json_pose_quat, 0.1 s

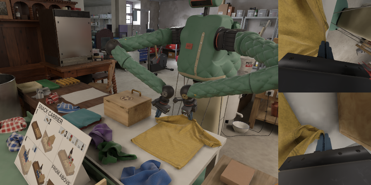R 493 3 21, 5 -31 -95, 14 -94 31, 3. L 399 202 65, -37 -6 -93, -92 -14 37, 2. Camera 1325 798 616, -60 -72 -35, -77 63 2
{"right": {"position": [0.493, 0.003, 0.021], "rotation": [0.156, 0.985, 0.073, 0.012], "gripper": 0.003}, "left": {"position": [0.399, 0.202, 0.065], "rotation": [0.145, 0.744, -0.640, -0.124], "gripper": 0.002}}

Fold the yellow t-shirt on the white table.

{"right": {"rotation": [0.156, 0.985, 0.072, 0.012], "gripper": 0.002}, "left": {"position": [0.384, 0.200, 0.046], "rotation": [0.159, 0.741, -0.638, -0.132], "gripper": 0.004}}
